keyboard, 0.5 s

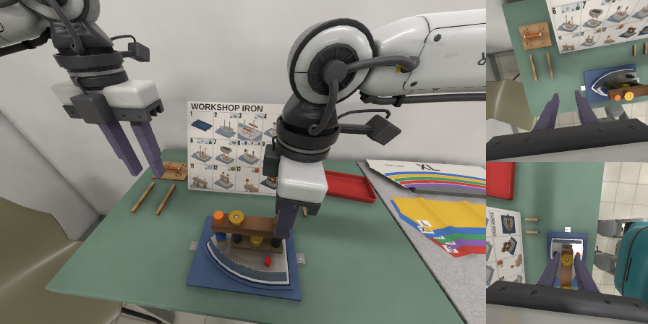R 74 282 171, 0 100 0, -21 0 -98, 36. L -198 223 251, 0 100 0, 99 0 -12, 40. Base. Camera 444, 0 63 78, 100 0 0

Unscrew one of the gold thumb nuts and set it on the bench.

R> e60
